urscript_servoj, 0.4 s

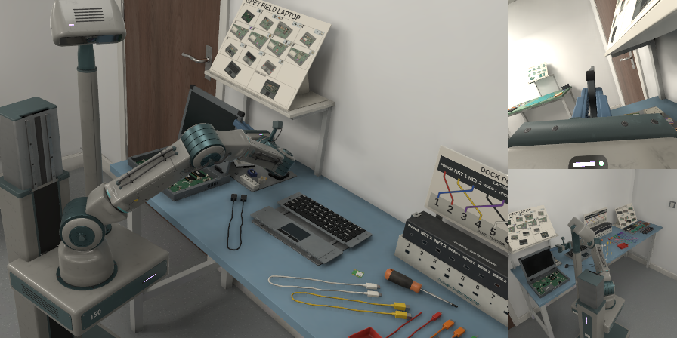R joints -46 50 32 79 75 87 73, 103 615 217, -95 27 18, 22 94 -25, 12. Torso joints 356. Base. Camera 1125 -801 1013, -49 73 -48, 80 59 8
servoj([-0.8067, 0.8731, 0.5657, 1.3703, 1.3154, 1.5198, 1.2717])
rq_move(228)
set_torso([0.356])
set_base([0.000, 0.000, 0.0000])

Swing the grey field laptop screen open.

servoj([-0.7426, 0.7801, 0.5909, 1.5529, 1.2982, 1.5679, 0.9014])
rq_move(255)
set_base([0.000, 0.000, 0.0002])
